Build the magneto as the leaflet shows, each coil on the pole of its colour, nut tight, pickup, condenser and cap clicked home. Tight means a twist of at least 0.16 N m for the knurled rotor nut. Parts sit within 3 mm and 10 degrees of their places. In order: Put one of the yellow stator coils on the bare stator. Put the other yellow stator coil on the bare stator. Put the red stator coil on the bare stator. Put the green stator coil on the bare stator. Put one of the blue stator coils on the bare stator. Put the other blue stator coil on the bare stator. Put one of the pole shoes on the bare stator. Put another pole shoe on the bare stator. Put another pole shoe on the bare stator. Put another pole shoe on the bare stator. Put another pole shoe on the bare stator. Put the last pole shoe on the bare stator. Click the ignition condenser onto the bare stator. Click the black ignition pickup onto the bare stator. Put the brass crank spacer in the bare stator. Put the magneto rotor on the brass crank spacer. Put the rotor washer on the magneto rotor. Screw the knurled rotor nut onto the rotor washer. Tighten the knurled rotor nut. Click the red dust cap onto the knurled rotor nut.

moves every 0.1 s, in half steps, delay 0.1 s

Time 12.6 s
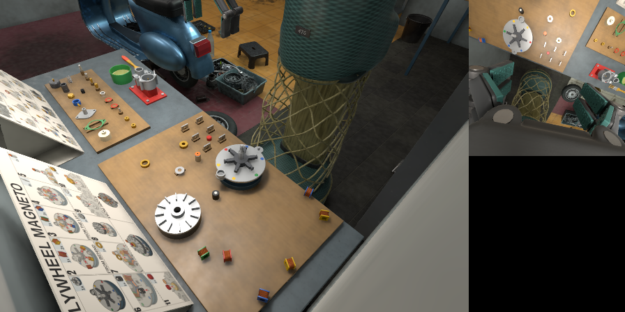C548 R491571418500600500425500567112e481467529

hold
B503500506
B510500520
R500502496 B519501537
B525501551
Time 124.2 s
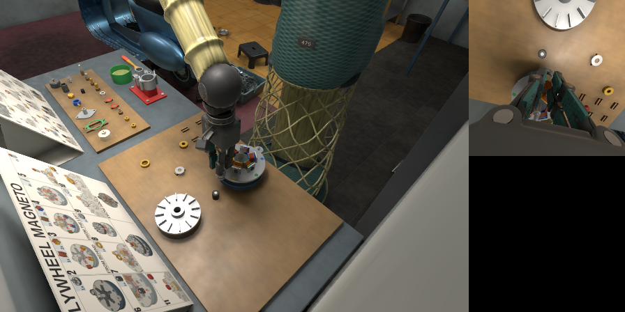C548 R499637368500600500432500573013e449511454

hold
hold
hold
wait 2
R500504502
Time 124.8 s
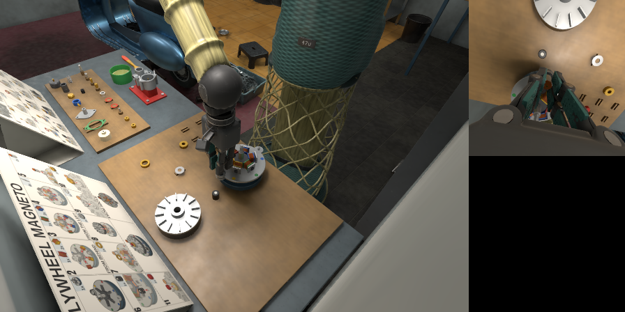C548 R499637368500600500432500573013e449511454

R500508502
R500508500
R500506498
R500504500
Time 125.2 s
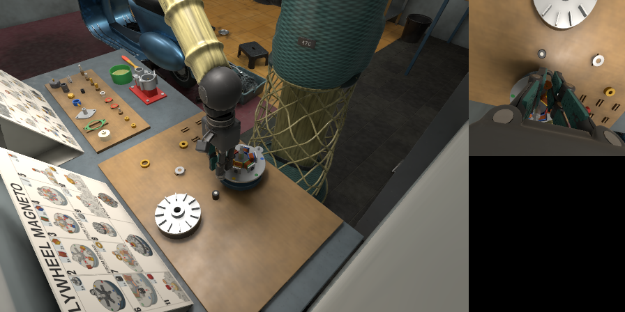C548 R499638368500600500432500573013e450512453

R502504502
hold
R500504502
R500510502
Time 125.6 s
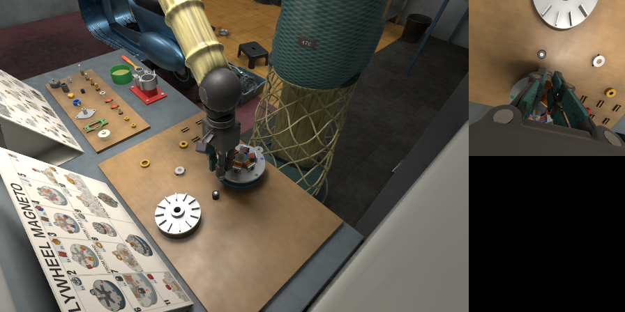C548 R499639368500600500432500573013e450511453

R500518502
R500524502
R500530502
R500522502e497516492
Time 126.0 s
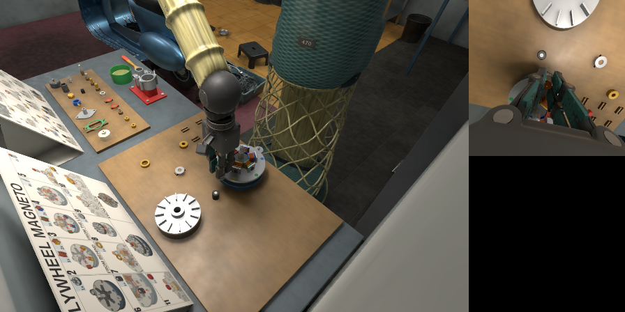C548 R499641368500600499432501574014e450512452

R500518502e495516493
hold
hold
R500518502
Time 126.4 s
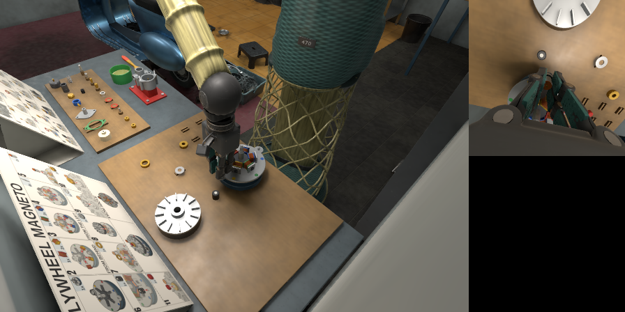C548 R499641368500600499432500574013e449513452

hold
R500516502
R500506502
R500496502
R500494502
hold
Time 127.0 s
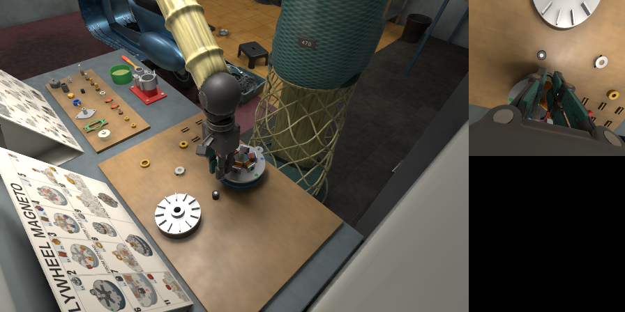C548 R499641368500600500432500574013e450513452

hold
R500496500500500500510
R500498500500500500507
hold
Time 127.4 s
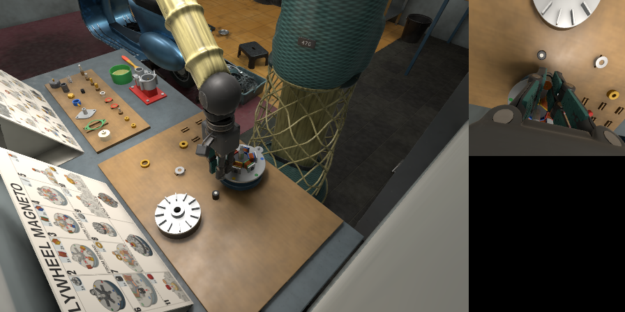C548 R499641368500600499432501574020e449513452

hold
hold
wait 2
R502482500
R502464498500494500514
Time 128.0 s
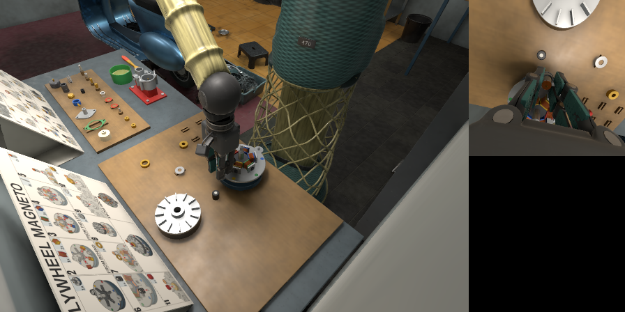C548 R499641368500600500432500574020e450512453

R496450484500472500500e488500514
R491452467502448500500e481518507
R490484455502434500500e482538488
R490524457500434500500e486552474
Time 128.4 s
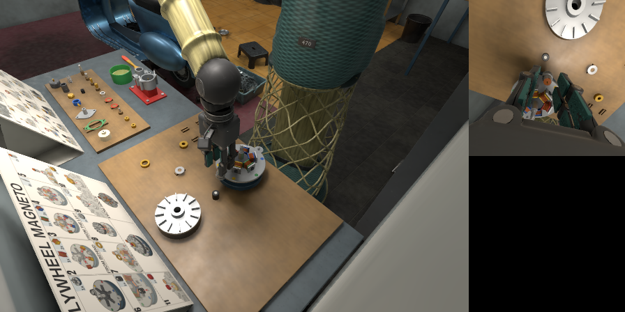C548 R497631363500600500415500553035e447515454

R494560473500458500500e492554469
R499576490e498548470
R500562500
R500538502498500502500
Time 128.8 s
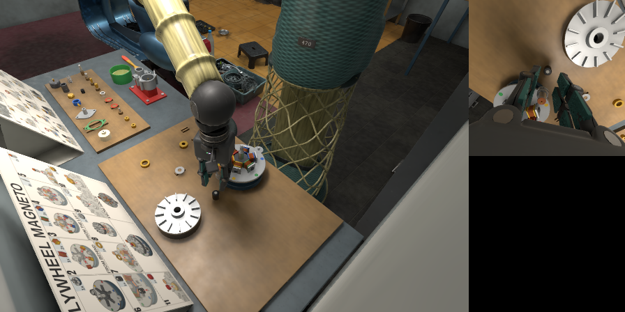C548 R496643358501600501405500530034e445525448

R502516502
hold
hold
hold
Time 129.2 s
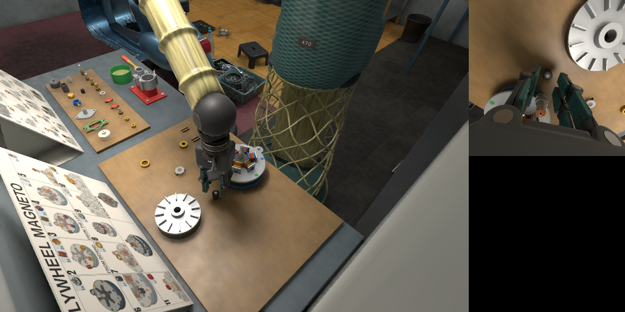C548 R496647359500600500405500530035e446525447

R499516496
R501530494
R501536496e498524488
R498530498
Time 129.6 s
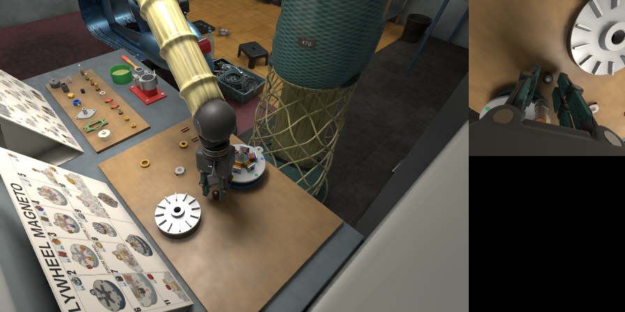C548 R496652358500600500405500530035e446528445

R498518500
hold
hold
R500498500500500500466
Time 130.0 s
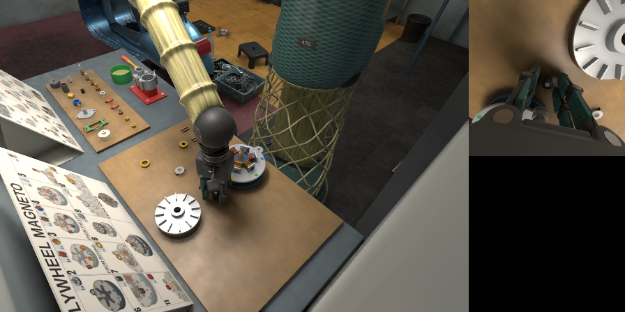C548 R496654358500600500405500530035e446530444

hold
hold
hold
hold
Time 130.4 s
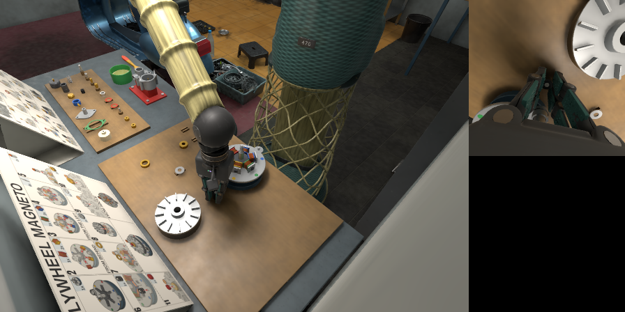C548 R496654358500600500405500530016e446530444

R502500500
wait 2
R500482500
R500458502
R502424502e494464527
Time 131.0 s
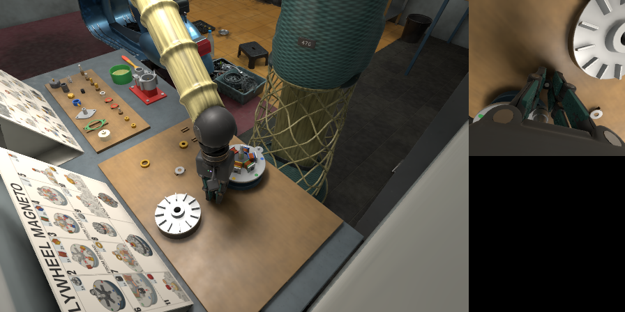C548 R496651357500600500405500530016e446527446

R505400505500496500500e493456535
R515390518500484500500e494448541
R532400538502470500500e492450544
R551426559502450500500e490462540
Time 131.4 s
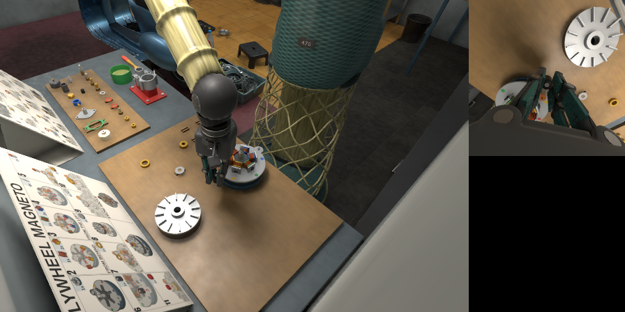C548 R498631360500600499402500522016e445516455

R566458580502434500500e487476534
R573480589502426500500e486488528
R575492590502424500500e489496520
R573512591502426500500e491504507
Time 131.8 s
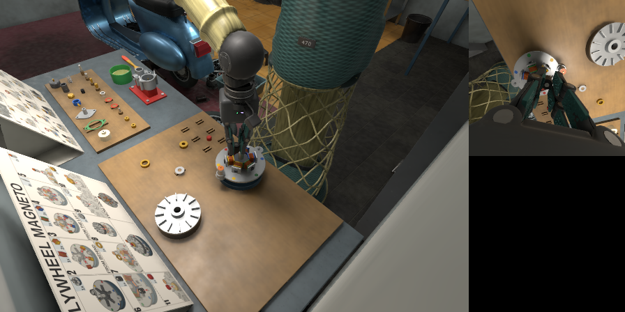C548 R512622377500600499404499473016e443512461

R568532583502432500500e495514493
R551556559502450498500e499526478
R529572534502470498500e502534471
R512562516502486500500e502530473
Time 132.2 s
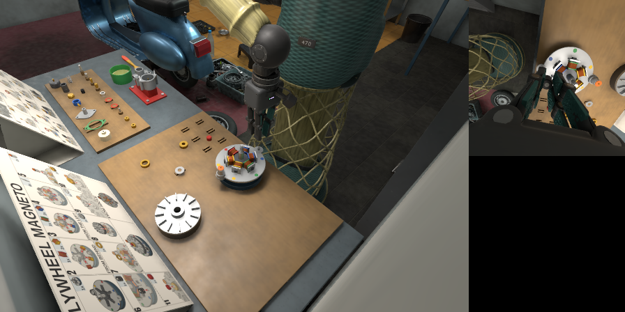C548 R525630392500600500424500435016e442517457

R505542505500496500500
R502520502
R502510500
R500504500
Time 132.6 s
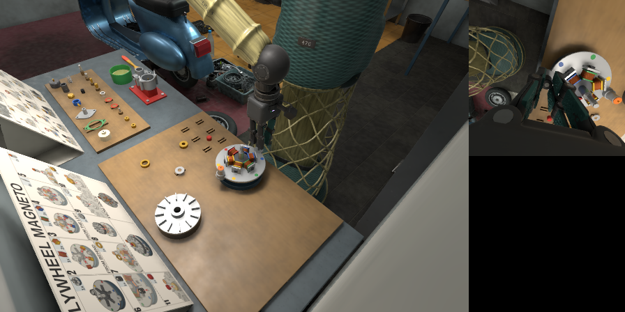C548 R526638394500600500427500432016e443519455

R500504500
hold
hold
hold
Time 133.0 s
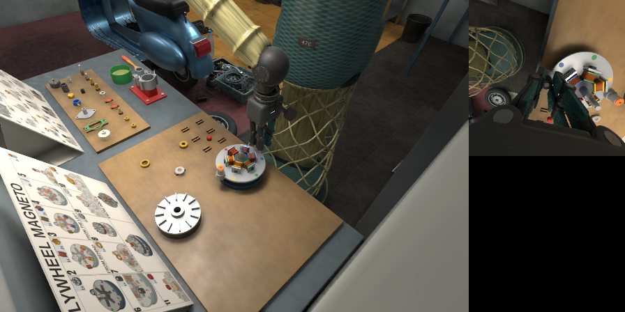C548 R526639394500600500427500432016e443520454

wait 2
R500502498
R499506496
R502508498
R502506500
R500504500
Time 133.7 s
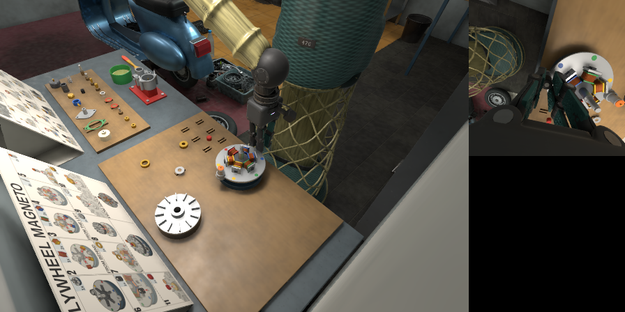C548 R526640393500600500426500432016e443520454

R498502500
R500504500
R502504498
R502508500
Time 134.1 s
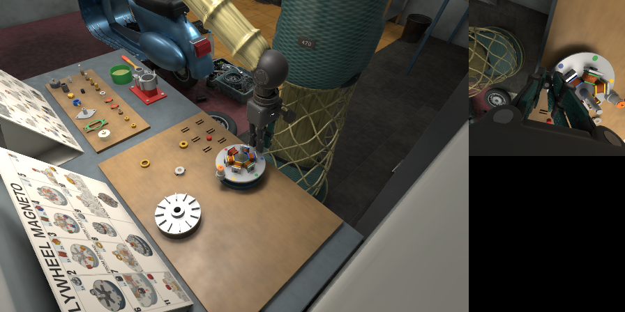C548 R526641393500600500426500432016e443521453

R500512500
R500516500e497514494
R500518500
R500520500
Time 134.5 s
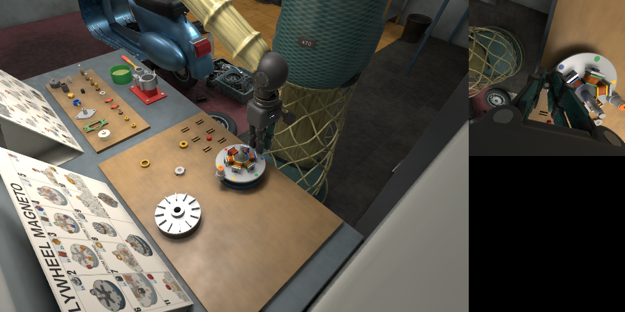C548 R526642393500600500426500432016e443522453

R500520500
hold
hold
R500508500
R502496500
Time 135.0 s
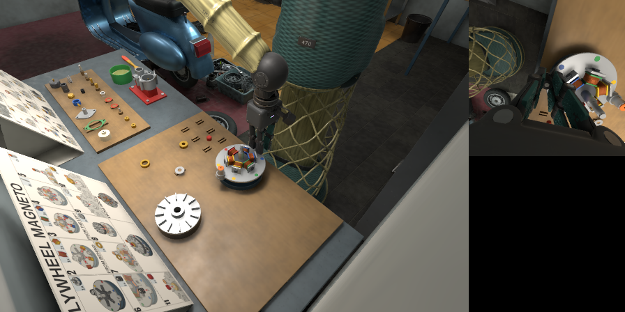C548 R526642393500600500426500432016e443522453

R502494500
hold
hold
R502496500500500500510
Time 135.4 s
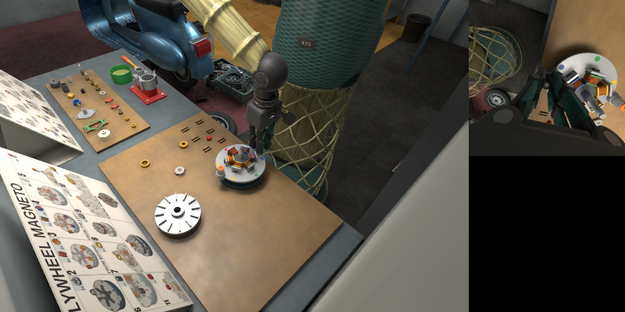C548 R526642393500600500426500432016e443521453

R502496500500500500507
hold
R500502500
hold
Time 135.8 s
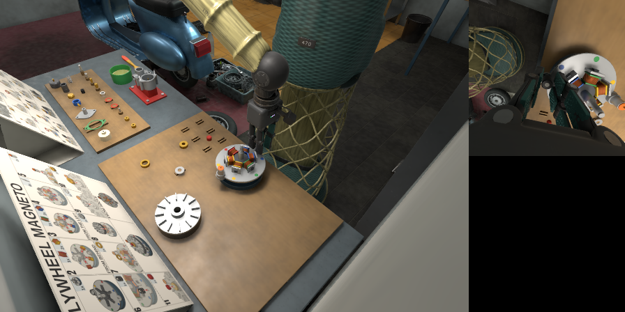C548 R526642393500600500426500432023e443521453

hold
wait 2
R500480500
R500458500e493484519
R496426501e489472534
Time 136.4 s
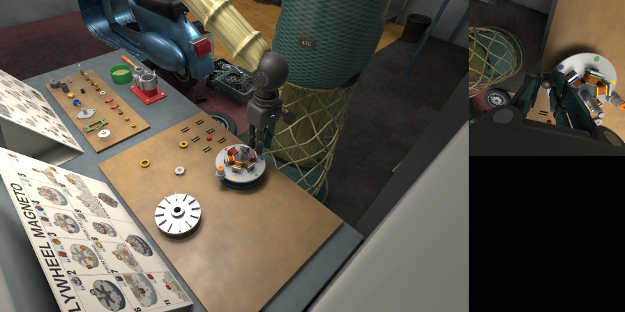C548 R526639393500600500427500432023e443519455

R484410500500500500519e484464547
R449434495e468480557
R410478491e452508559
R389512486e445528556
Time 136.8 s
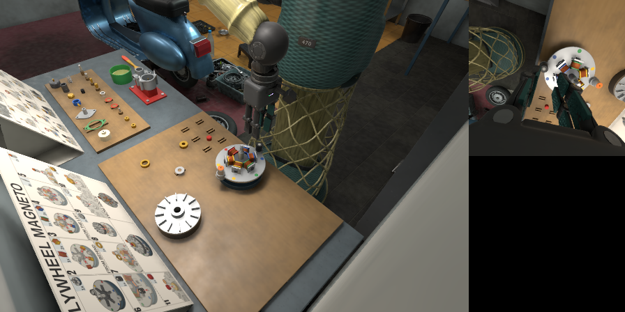C548 R518624393500600499427500432042e436516467

R385530486e448536550
R389534487e452536547
R389534489e458536544
R387536488e461536542
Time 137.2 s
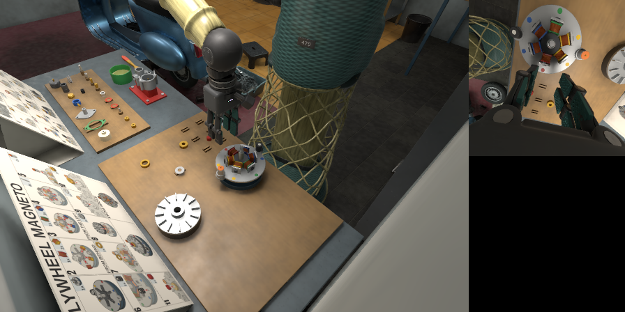C548 R494630390501600500427500432042e425524478

R387536488e465536537
R387536488e469536535
R389534487e472536532
R389534487e476534528
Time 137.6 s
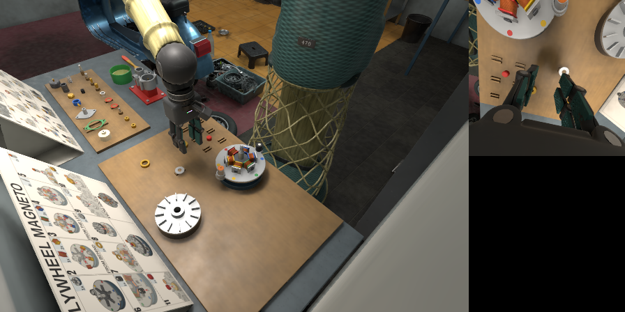C548 R466639387501600500427501432042e418532486

R389534487e477532525
R399532488e482530519
R414530490e488526512
R449528495e493520505
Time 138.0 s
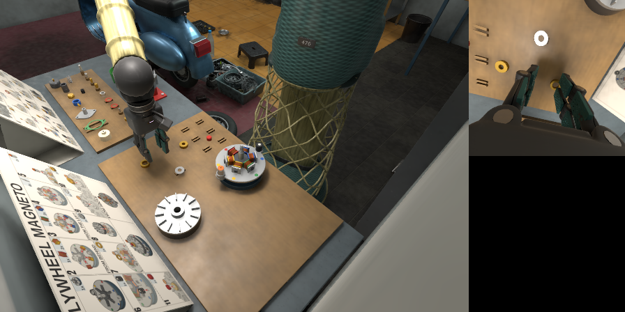C548 R446646385501600500427501432042e414539490

R482524499e496514499
R498516498
hold
hold
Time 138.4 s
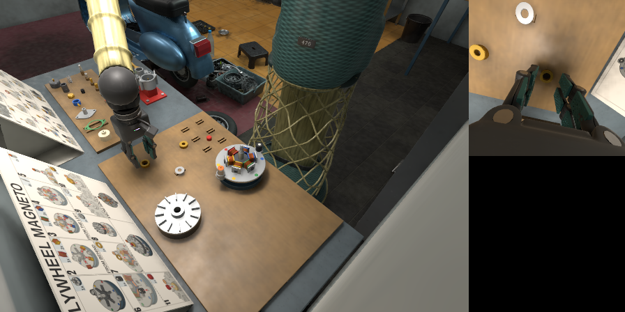C548 R441650385500600500427500432042e414541490

hold
R502510500
R504520499
R504524499
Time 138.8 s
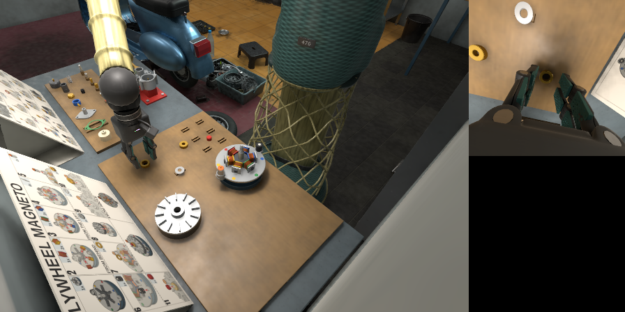C548 R441652385500600500426500432042e414542489

R502520500
hold
hold
R502500500500498500477
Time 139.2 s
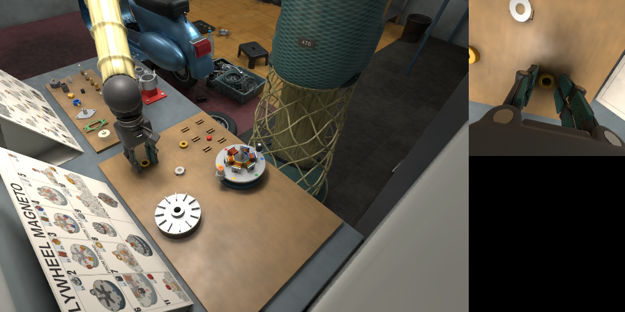C548 R441655385500600500426500432042e414542488

hold
hold
hold
hold
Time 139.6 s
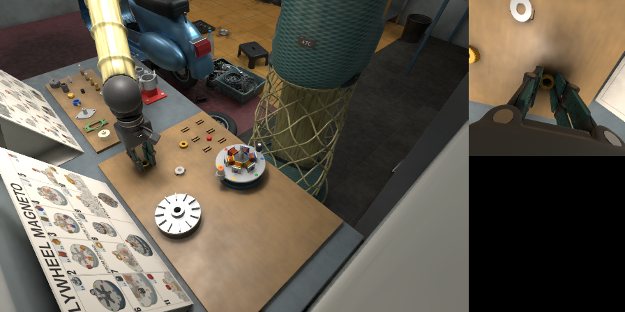C548 R441655385500600500427500432025e414543488

hold
R502480502
R510460501e501484510
R544448498e508476499
R582446496e518466483
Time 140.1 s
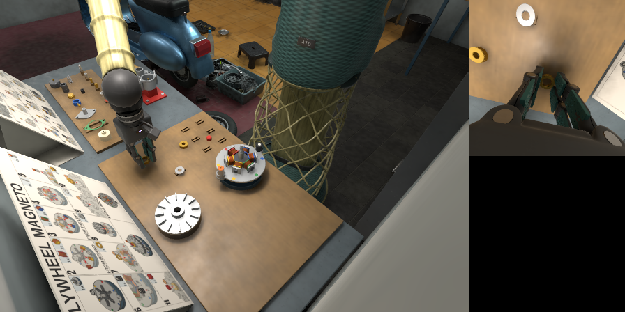C548 R445648385500600500427500432025e414539489

R606448493e526458470
R612452494e529462464
R612454494e531464459
R612456494e534464457
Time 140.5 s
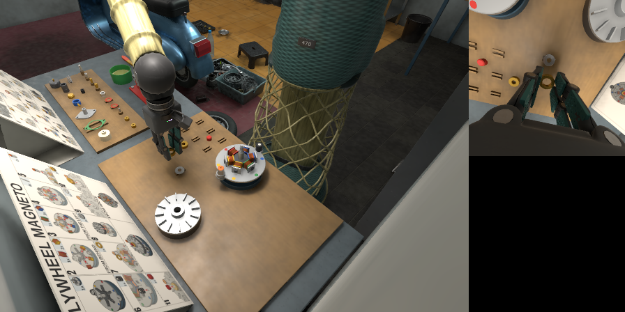C548 R469638383500600500427499432025e420530482

R612456494e538464456
R614456494e540466454
R612454494e544464453
R612456494e548464453
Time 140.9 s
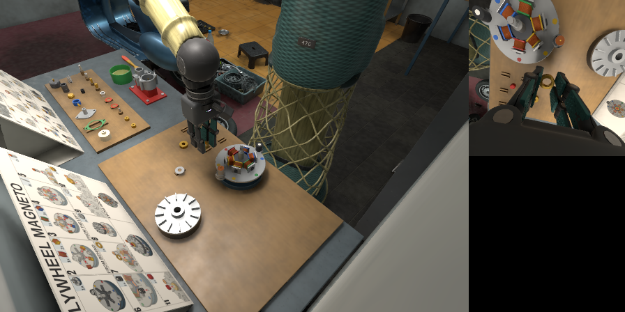C548 R496627382499600500427500432025e429522472

R602462496e548468455
R588466496e543472462
R558488498e526488472
R528510498e512504482
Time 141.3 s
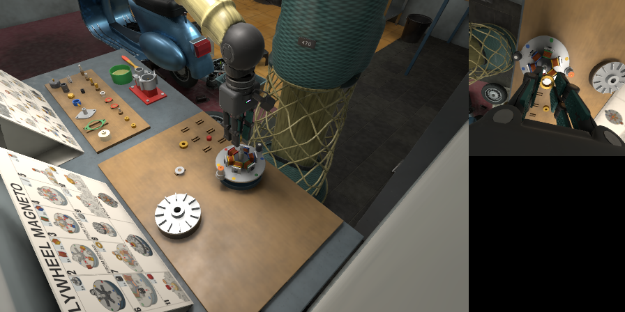C548 R511622381499600500427499432025e438516463

R508518499e503508490
R500512500e499506496
Re498502500
hold
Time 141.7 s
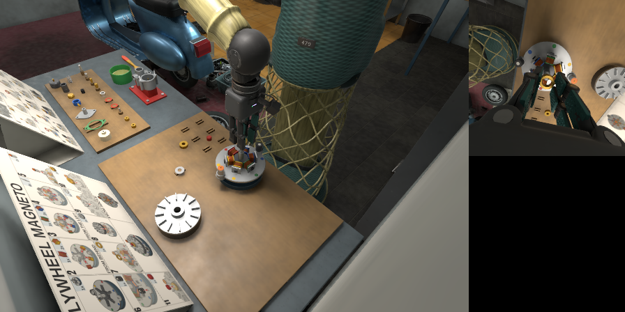C548 R512624381500600500427500432025e439518462

R500500500
hold
hold
hold
R500512500
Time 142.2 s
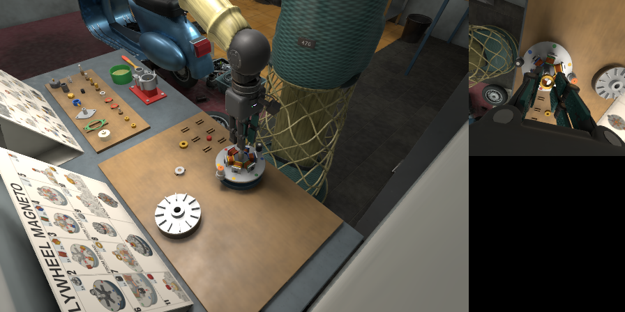C548 R512624381500600500427500432025e439518461

R498526500
R498536498
R500536500e498520486
R502530502e498518488
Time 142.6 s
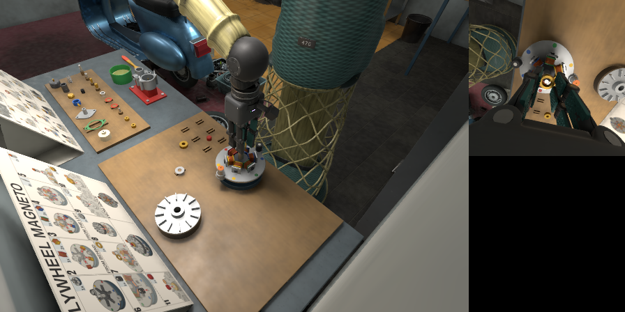C548 R512630380500600500427500432025e438520459

R502520500e501510492
R502520500e501510492
R500524500e501512492
R500526500e501512492
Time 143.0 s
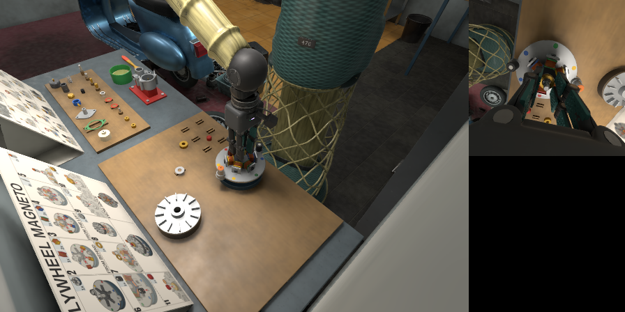C548 R512636381500600500427500432025e438523457

R500522500e501510492
Re499506496
R500502500
hold
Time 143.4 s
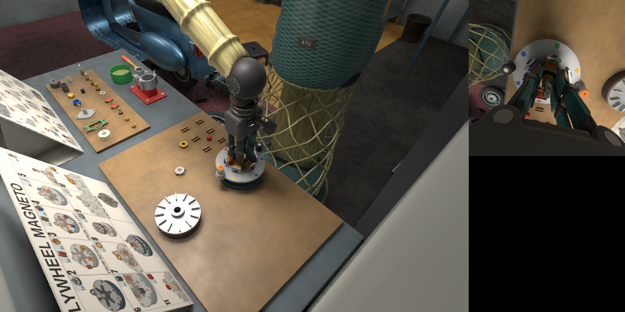C548 R512639380500600500427500432025e439524456

hold
R500502500500500500510
R500500500500500500507
hold
hold
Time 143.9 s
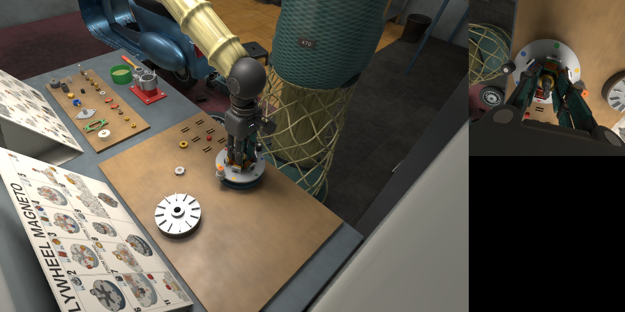C548 R512639380500600500427500432032e439524456

hold
hold
R502482500
R500460500
R498428498e497470525
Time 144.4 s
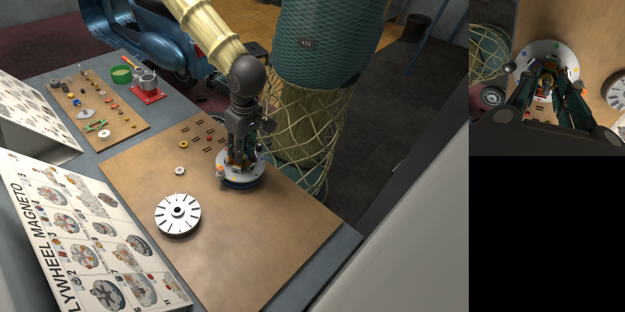C548 R512633380500600500427500431032e439522458

R493412491500494500508e496470529
R467436464500474500500e488496518
R443478437500454500500e484530500
R428516421500444500500e484550484
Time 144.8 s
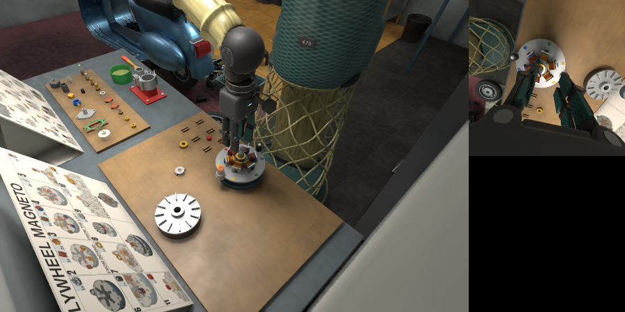C548 R505622373500600500441500419040e436521462

R424534420500442500500e486558476
R424540422500442502500e490560473
R426542422498440502500e494562471
R428542421498442500500e498560470
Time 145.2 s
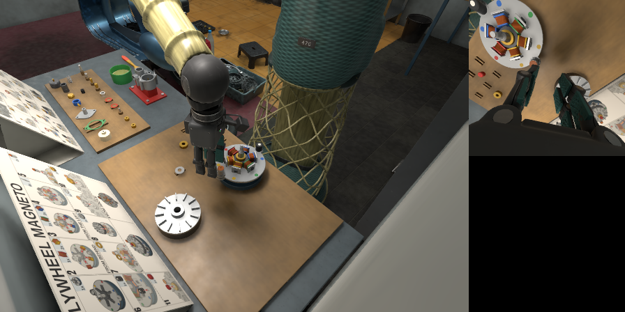C548 R489630356500600501481501402040e434534456

R429540423498444500500e502556469
R436538432498450502500e506550471
R450532447498460502500e507542475
R471528468498476502500
